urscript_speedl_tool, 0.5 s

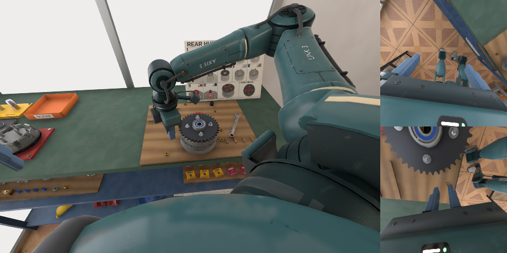R -68 372 320, 0 100 0, 43 0 -90, 22. L -353 223 86, 0 100 0, 79 0 62, 110. Base. Head -38 47. Camera 483, 0 73 69, 100 0 0

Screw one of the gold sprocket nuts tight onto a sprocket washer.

speedl(in_tool([-0.050, 0.012, 0.109, 0.01, 0.00, 0.06]), a=5) # right
rq_move(205) # right
speedl(in_tool([0.000, 0.000, 0.000, 0.00, 0.00, 0.00]), a=5) # left
rq_move(0) # left
set_base([0.000, 0.000, 0.000])
set_head([0.00, 0.00])
